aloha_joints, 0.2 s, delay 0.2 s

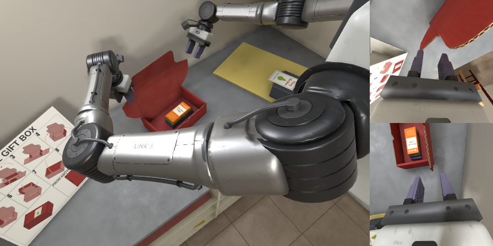R joints 56 13 -57 39 92 -72 -86, 650 -93 210, -6 64 -76, 100 10 0, 38. L joints 59 38 -68 74 71 -81 -22, 603 273 254, 1 -11 -99, -81 -59 5, 35. Torso joints 744. Base. Camera 20 411 880, 46 -30 -83, -64 -76 -8
[1.023, 0.662, -1.192, 1.296, 1.243, -1.412, -0.379, 0.37, 0.974, 0.222, -0.988, 0.679, 1.609, -1.249, -1.508, 0.41, 0.744, 0.000, 0.000, 0.000]

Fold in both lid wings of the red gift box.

[1.031, 0.652, -1.211, 1.229, 1.272, -1.368, -0.739, 0.40, 0.976, 0.221, -0.990, 0.680, 1.603, -1.246, -1.507, 0.41, 0.744, 0.000, 0.000, 0.000]
